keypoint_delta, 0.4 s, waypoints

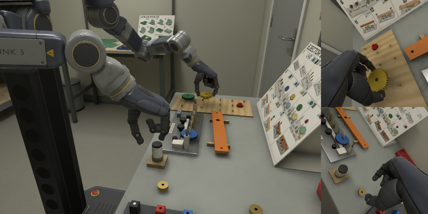R -28 289 466, 0 100 1, 96 0 29, 20, tips 15 22 124, 15 72 125, 6 43 74, -10 40 66, -21 39 59. L 183 368 929, 0 100 0, -100 0 6, 29, tips 15 -16 124, 15 -77 125, 6 -44 64, -10 -41 57, -21 -40 52. Base. Camera 426, -1 42 91, 100 2 0

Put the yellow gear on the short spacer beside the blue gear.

R500500500495500499504500501t500500500i500500500m500500500r500500500l500500499 L468458415514500498485500503t502485498i501515498m500500499r499499498l500499499 B500500500
